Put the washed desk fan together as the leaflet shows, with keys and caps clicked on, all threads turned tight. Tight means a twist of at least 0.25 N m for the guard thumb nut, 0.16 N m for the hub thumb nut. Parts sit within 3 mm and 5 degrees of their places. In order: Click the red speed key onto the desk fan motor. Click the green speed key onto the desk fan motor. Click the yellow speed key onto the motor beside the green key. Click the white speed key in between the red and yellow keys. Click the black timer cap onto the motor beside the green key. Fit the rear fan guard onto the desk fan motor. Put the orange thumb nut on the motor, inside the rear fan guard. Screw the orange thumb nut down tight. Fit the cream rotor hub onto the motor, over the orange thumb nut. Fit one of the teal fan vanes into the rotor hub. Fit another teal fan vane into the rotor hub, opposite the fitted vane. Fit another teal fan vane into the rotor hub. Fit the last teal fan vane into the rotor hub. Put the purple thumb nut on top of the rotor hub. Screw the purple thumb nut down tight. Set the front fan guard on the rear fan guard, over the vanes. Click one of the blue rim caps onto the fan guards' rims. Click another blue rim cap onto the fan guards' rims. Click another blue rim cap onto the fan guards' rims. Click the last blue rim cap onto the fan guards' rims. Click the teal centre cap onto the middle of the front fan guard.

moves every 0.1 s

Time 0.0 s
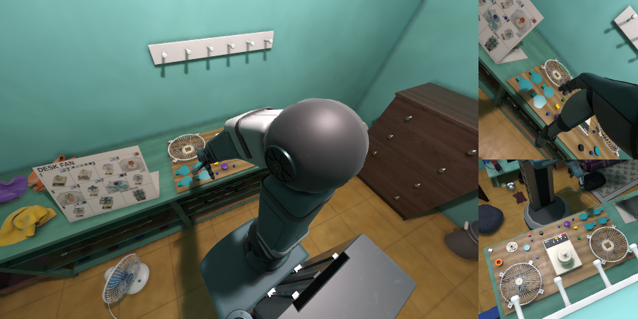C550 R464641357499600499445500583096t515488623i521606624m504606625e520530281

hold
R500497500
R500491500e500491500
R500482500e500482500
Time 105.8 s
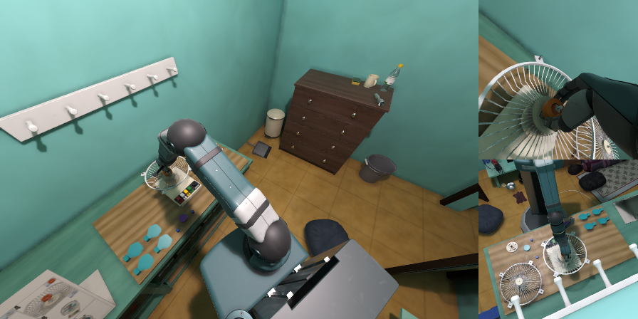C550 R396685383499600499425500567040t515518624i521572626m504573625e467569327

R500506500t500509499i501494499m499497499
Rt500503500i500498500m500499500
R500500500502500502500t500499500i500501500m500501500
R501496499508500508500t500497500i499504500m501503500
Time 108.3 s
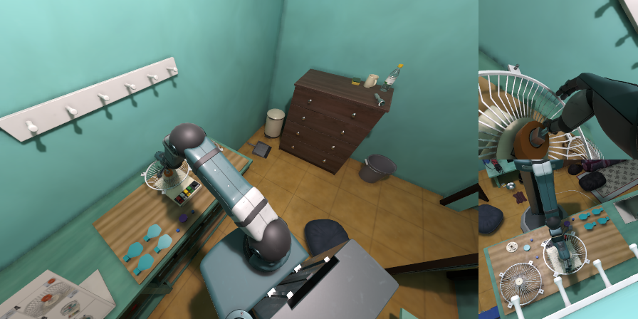C550 R389683395475594523431466564062t513513625i521589626m504589625e466574330

R520502492t498489499
R516502485t501489499
R510501481500499500500t504489499
R503501479500498500500t505492500
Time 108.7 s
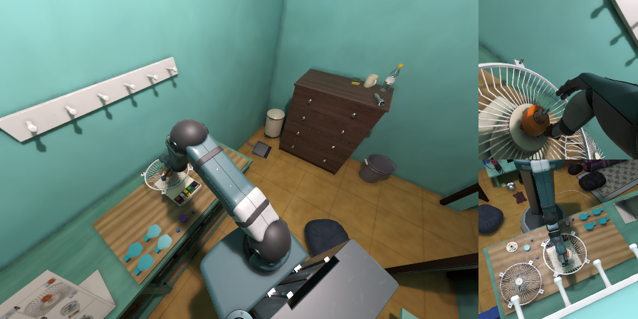C550 R395683390475594523431466564071t508503624i521589626m504589625e467570329

R495501480500497500500t507495500
R488501483500496500500t508498500
R484501488500497500500t508501501
R481500495500497500500t507503501
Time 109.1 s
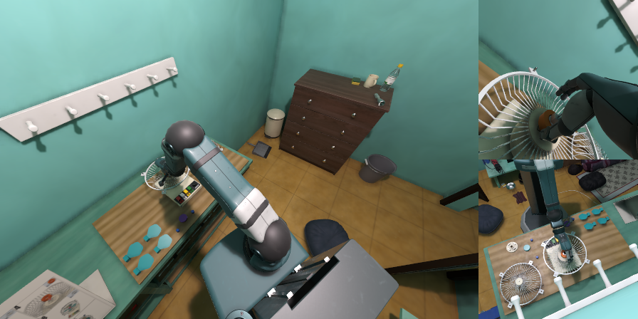C550 R392683384474594522428466560077t513498623i521589626m504589625e465570326

R480500501t505505501
R482500508t500505500
R486500513t498506500
R492500518500502500500t496505500
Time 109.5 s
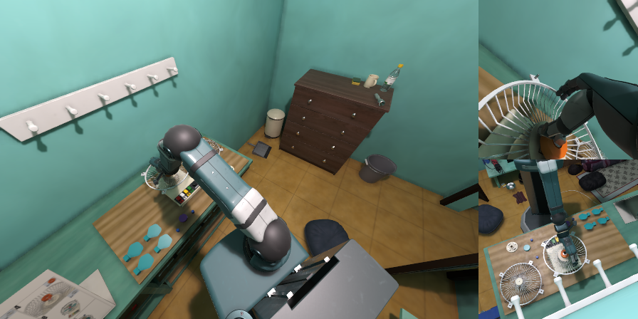C550 R385683385474594522427466559073t519501624i521589626m504589625e463574327

R499500520t496504500
R506500520500503500500t494504500
R513501518500503500500t492501500
R518501511500503500500t491497500
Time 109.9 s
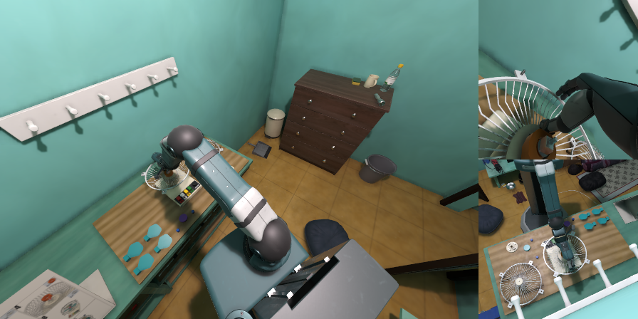C550 R385683394474594522430466562063t519511624i521589626m504589625e464576330

R521502505500503500500t492494500
R522502497t494491500
R520502491t497489499
R516502485t500489499
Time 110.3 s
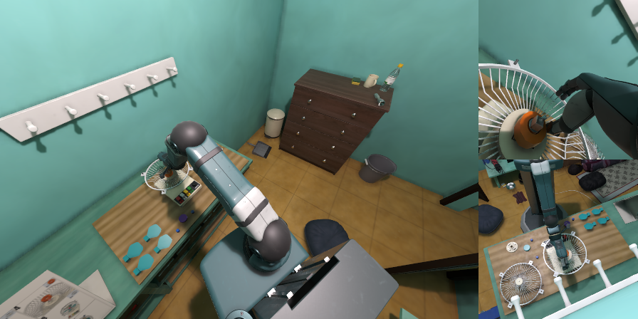C550 R393683394475594523431466564065t509510624i521589626m504589625e467573330

R510501481500499500500t503489499
R503501479500497500500t505492500
R497501480500497500500t507495500
R496500487500498500500t508498501
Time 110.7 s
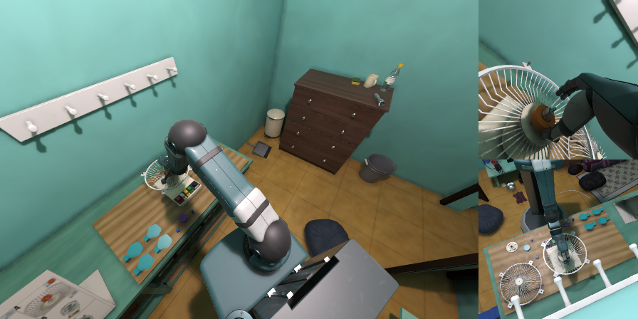C550 R395683387474594523430466562075t509499623i521589626m504589625e467570328

Rt508501501
Rt504504501
Rt500505500
R499500499t499505500
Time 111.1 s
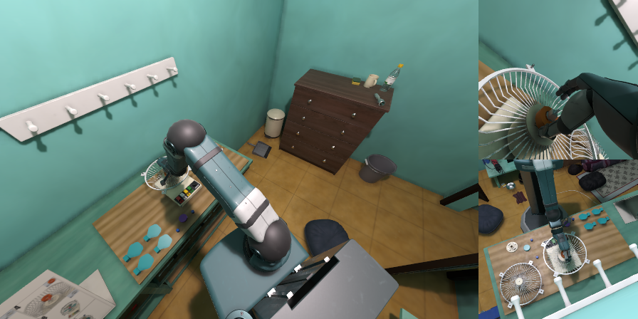C550 R394684385474594523429466562074t517500624i521589626m504589625e466570327

R492500495500499500500t498505500
R485499493500497500500t499505500
R480499496500497500500t500506500
R479500502500498500500
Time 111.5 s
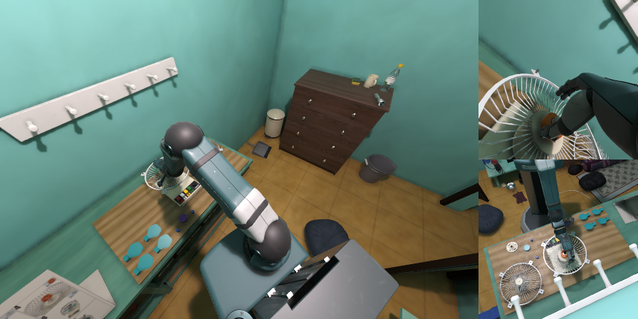C550 R389684383474594522427466560074t515500624i521589626m504589625e465571326

R481500509t500508501
R485500514t499508501
R491499518501501500500t497508501
R498500521500502500500t495506500
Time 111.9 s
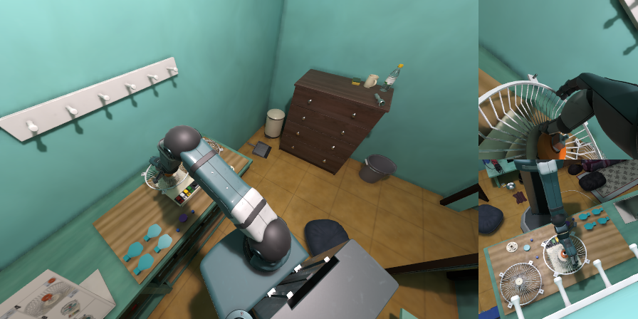C550 R383683388474594522427466560067t520507625i521589626m504589625e463575328

R506500520500503500500
R512501518500503500500t493499499
R518501512501503500500t494496500
R521501506501503500500t494493500
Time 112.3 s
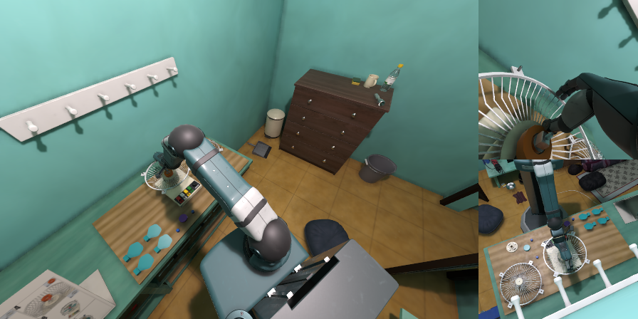C550 R387683395475594523430466563061t515513624i521589626m504589625e465575330

R522501498500502500500t496491500
R519502491t498489499
R515502485t501489499
R510501481500499500500t504489499
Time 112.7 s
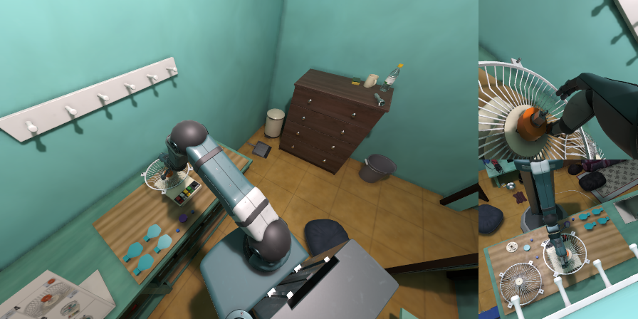C550 R394683393475594523431466564065t509509624i521589626m504589625e467572330

R503501479500498500500t506491500
R497501478500497500500t508495500
R489500481500496500500t508498500
R483500487500496500500t507501500
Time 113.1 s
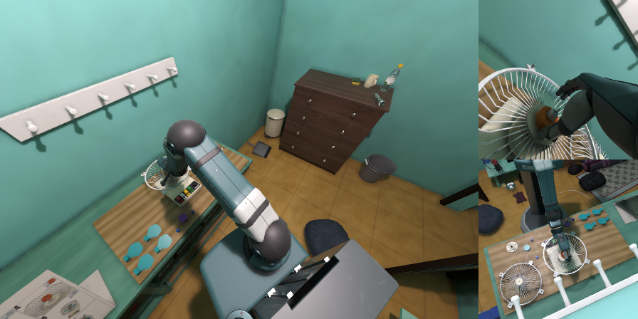C550 R393684384474594523429465561075t515499624i521589626m504589625e466570327

R479501494499497500500t501504501
R478500501499498500500t499505501
R480500508
R484500515
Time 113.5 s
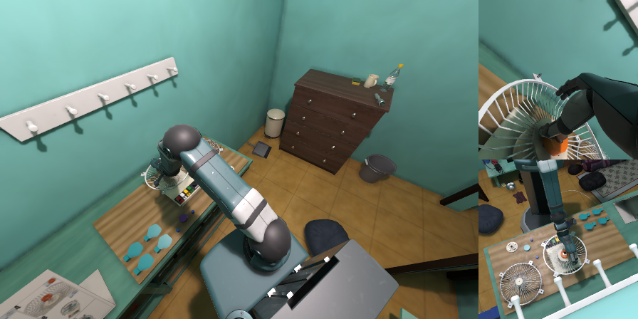C550 R385684384474594521427466559072t517502624i521589626m504589625e463573326

R491500520500501500500t498503500
R499500522500503500500
R507500521501503501500t495502500
R514500519501504500500
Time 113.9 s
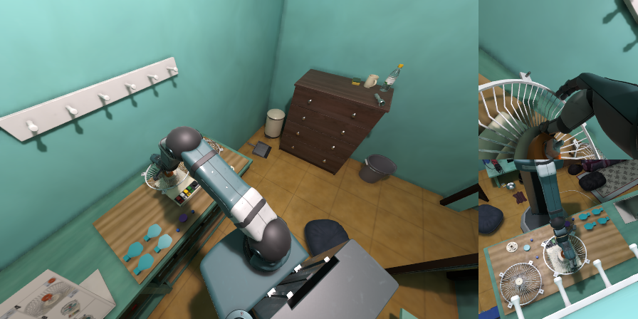C550 R383684391474594522428466561068t519506625i521589626m504589625e463576329

R520501513500503500500t493498500
R523501506500503500500t494495499
R524501497500502500500
R522501490t498492499
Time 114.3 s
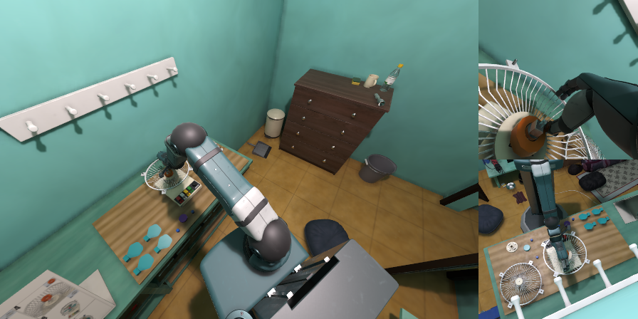C550 R391684396475594523432465564064t512510624i521589626m504589625e466574331

R517501484t500491499
R511501479500499500500t502491500
R503501477500497500500t504492500
R497501478500497499500t506494500
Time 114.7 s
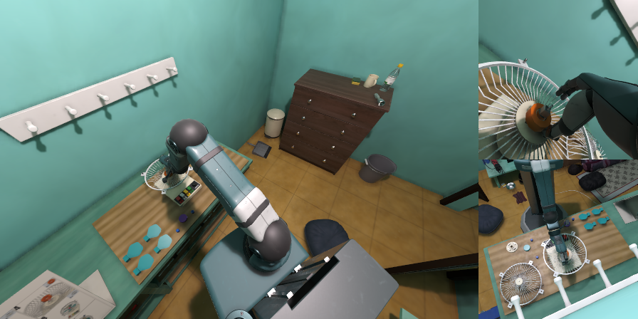C550 R396684388474594523430465563073t511501624i521589626m504589625e467570328

R495500486t505500500
R498500495500499500500t504503500
Rt501504501
hold
